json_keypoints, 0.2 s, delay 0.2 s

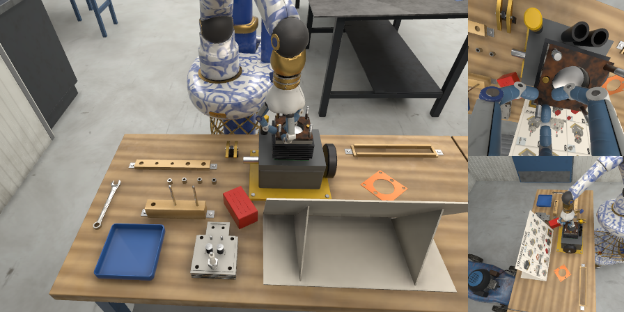R 414 279 928, 0 1 -100, 6 100 1, 24, tips 0 -21 132, 16 9 133, -18 9 132. Base. Camera 1024 341 1450, -68 -22 -70, -26 96 -4
{"arm": {"points": [413.7, 278.3, 1048.1, 412.7, 257.0, 928.0, 415.1, 300.8, 928.3], "thumb": [0.0, -21.5, 132.1], "index": [15.6, 9.3, 132.7], "middle": [-18.1, 9.2, 132.2]}, "base": [0.0, 0.0, 0.000]}

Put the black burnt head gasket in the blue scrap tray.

{"arm": {"points": [413.3, 277.5, 1083.7, 412.5, 263.7, 963.6, 414.1, 292.6, 963.8], "thumb": [0.0, -20.5, 131.0], "index": [11.5, 6.4, 129.7], "middle": [-14.2, 9.2, 130.2]}, "base": [0.2, -0.1, 0.000]}
